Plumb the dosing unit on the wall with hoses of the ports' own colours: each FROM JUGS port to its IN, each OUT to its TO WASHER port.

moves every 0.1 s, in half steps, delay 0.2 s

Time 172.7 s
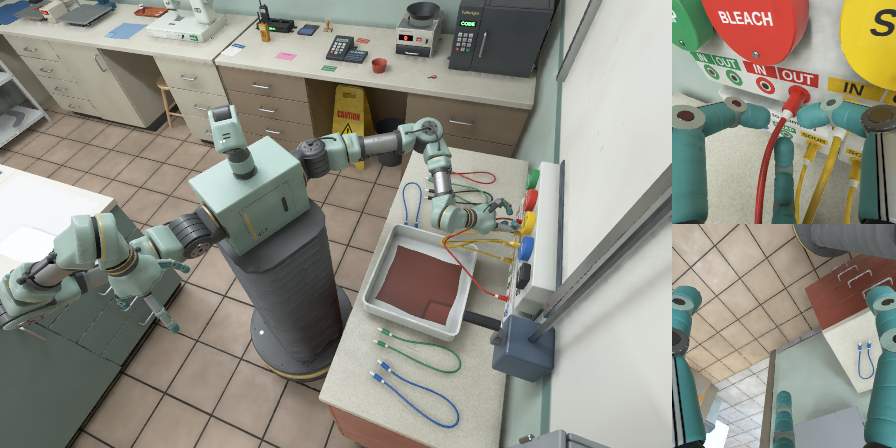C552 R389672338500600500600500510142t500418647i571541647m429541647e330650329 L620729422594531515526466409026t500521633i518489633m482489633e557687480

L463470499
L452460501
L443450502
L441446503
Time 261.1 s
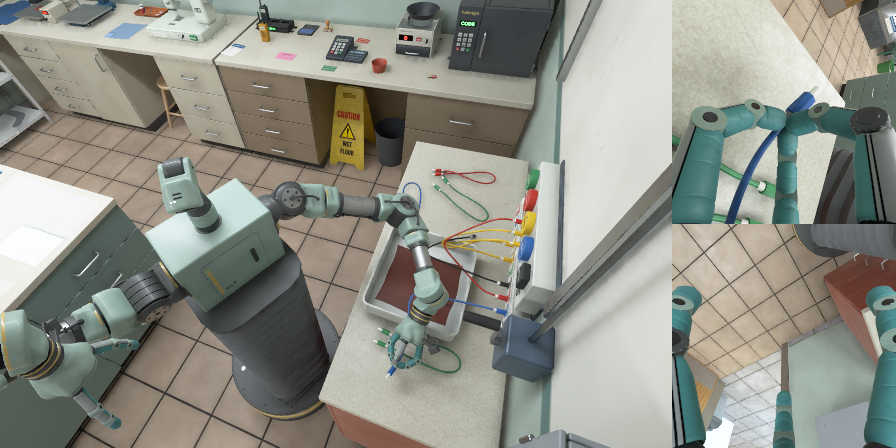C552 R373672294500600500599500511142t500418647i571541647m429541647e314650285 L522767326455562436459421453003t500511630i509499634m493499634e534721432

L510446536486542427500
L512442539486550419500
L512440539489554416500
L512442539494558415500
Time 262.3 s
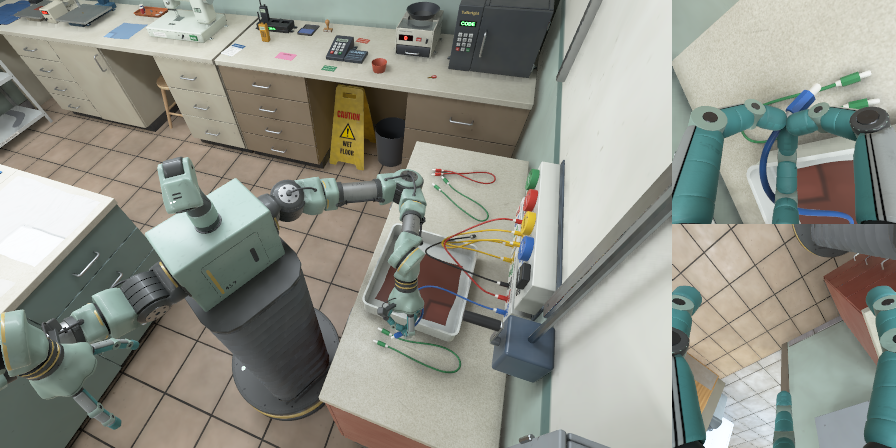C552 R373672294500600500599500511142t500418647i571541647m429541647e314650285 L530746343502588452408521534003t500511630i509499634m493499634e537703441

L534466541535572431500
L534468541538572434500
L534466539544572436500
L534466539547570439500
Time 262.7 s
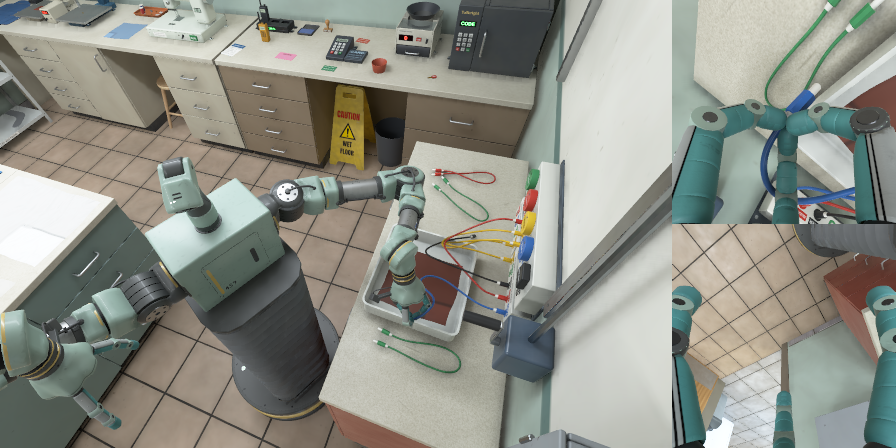C552 R373672294500600500599500511142t500418647i571541647m429541647e314650285 L536741350520590462443542570003t500511630i509499634m493499634e538699440

L532468539552570442500
L534468539556570445500
L534468539561568449500
L534468541564568452500
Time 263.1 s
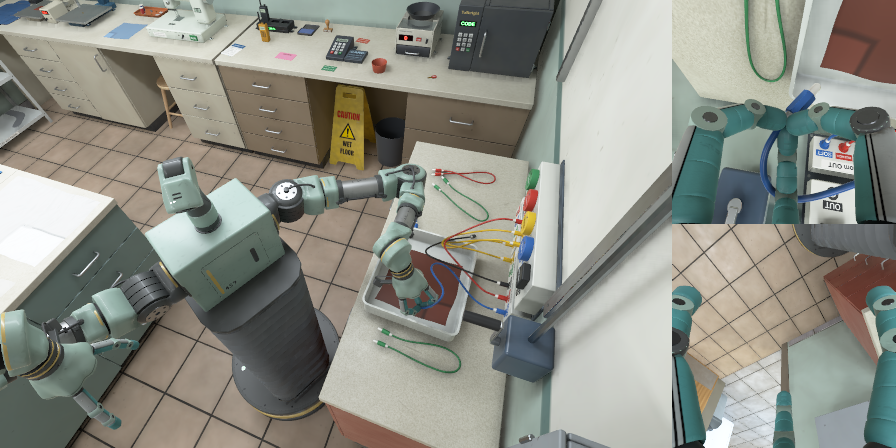C552 R373672294500600500599500511142t500418647i571541647m429541647e314650285 L542736356538589474489532594003t500511630i509499634m493499634e539695438

L534468541567566455500
L534468541573564459500
L534468539576562462500
L534468539579560465500
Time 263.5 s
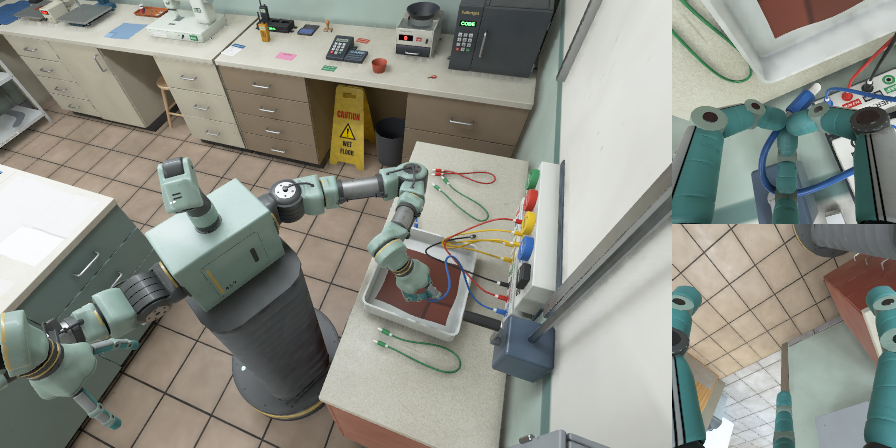C552 R373672294500600500599500511142t500418647i571541647m429541647e314650285 L548731363554583487530495595003t500511630i509499634m493499634e540692436

L535470537582558470500e502464486
L536470540583556472500e498446485
L537472538586552475500m512503492e498430485
L539476538590550478500e496426484
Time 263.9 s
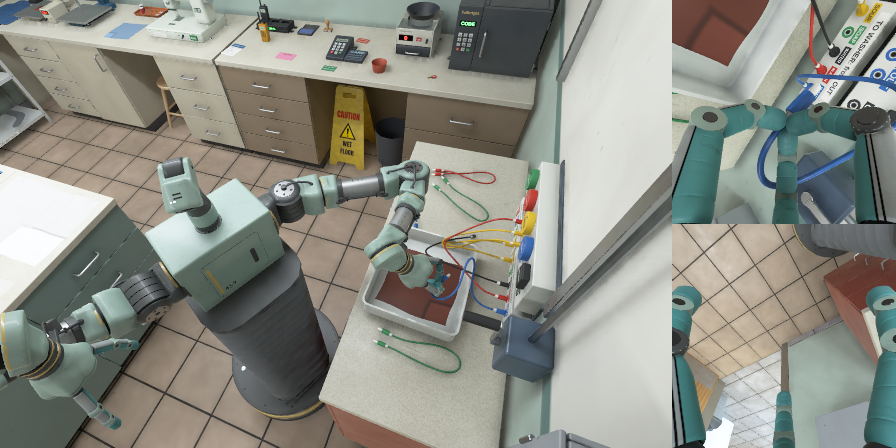C552 R373672294500600500599500511142t500418647i571541647m429541647e314650285 L553727368566575500551455573003t500511630i509499634m493499634e540688434

L542482535593546481500e496430478
L544490534594542486500e496446472
L547498531597538489500e497456466
L550504527598534493500e499478460
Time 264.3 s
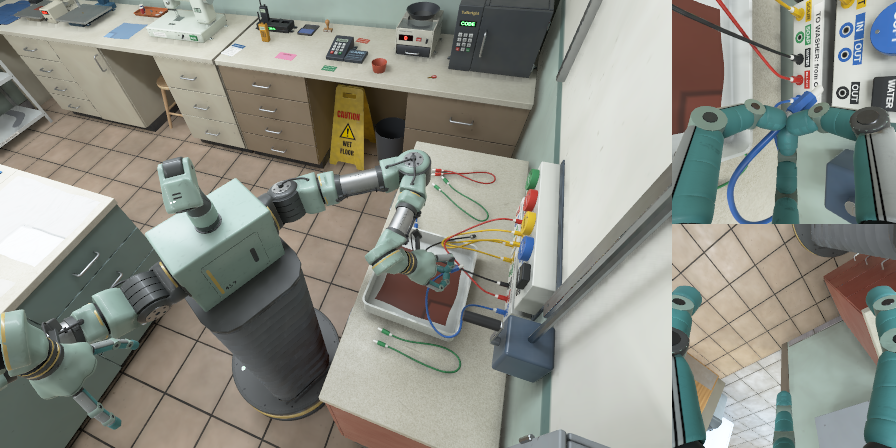C552 R373672294500600500599500511142t500418647i571541647m429541647e314650285 L561722375578561515558421519003t500511630i509499634m493499634e540676432

L555510526601530496500
L555512525602526499500e505506462
L555514525601524503500i487503492e504510459
L559514526597520503500t500497499i486504491m514504491
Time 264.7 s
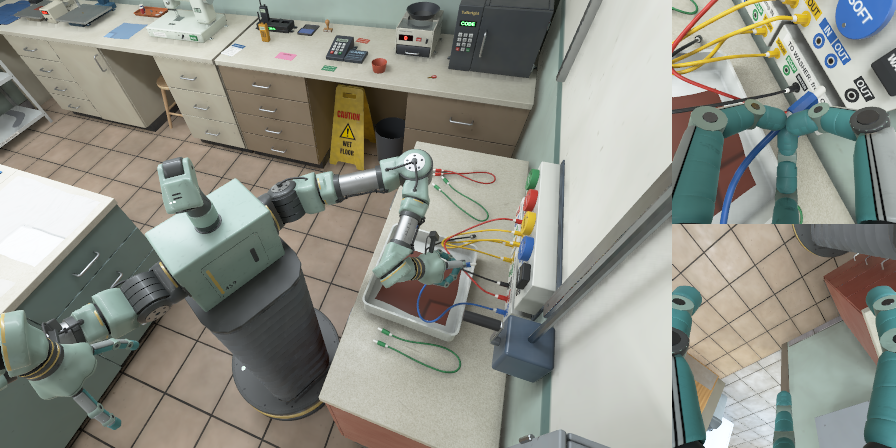C552 R373672294500600500599500511142t500418647i571541647m429541647e314650285 L569723380584545529554424464002t500511630i509499634m493499634e539671427

L565516525590516506500i486504490m514504490e505530476
L570518523577510506500e506542487
L574520518561508505500t500496498i485505489m515505489e506552500
L576520510543506504500t500497499i487504491m513504491e506560508
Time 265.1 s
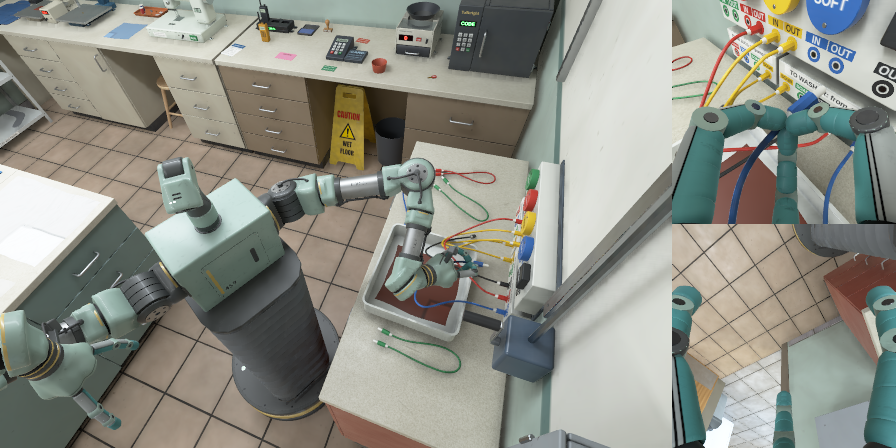C552 R373672294500600500599500511142t500418647i571541647m429541647e314650285 L580725384587528540549455425002t500511630i509499635m493499634e540674421

L572518504527504502500e505562512
L561514497515502500500t500496498i485505489m515505489e503550503
L545510495i484505488m516505488
L531504493i485505489m516505489
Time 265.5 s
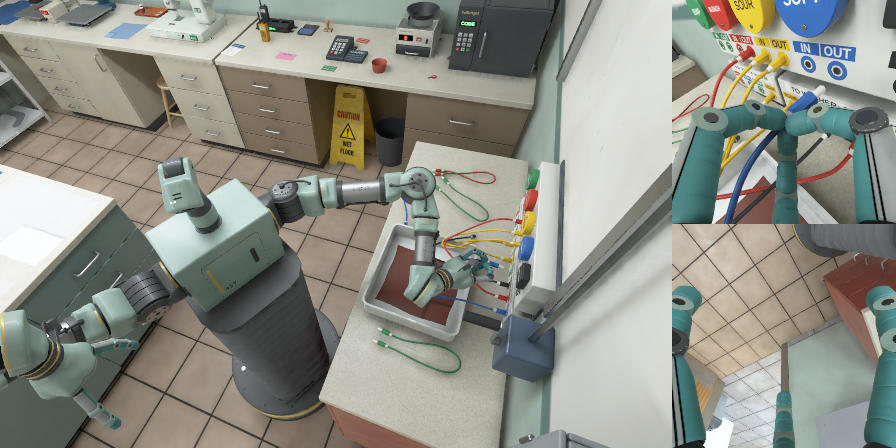C552 R373672294500600500599500511142t500418647i571541647m429541647e314650285 L592729385588520544548476416002t500510630i509499635m493499634e541682422

L519500493t500498499i487504491m513504491
hold
hold
hold
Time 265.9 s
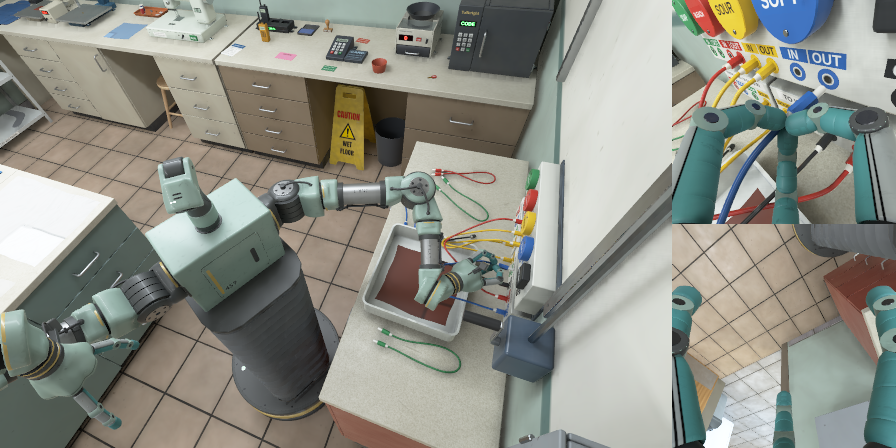C552 R373672294500600500599500511142t500418647i571541647m429541647e314650285 L597730384588519544548477415002t500510630i509499635m493499634e541686421

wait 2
L499498502506496500500
L502498501513492500500
L505500497523484499500
L507500496530480496500
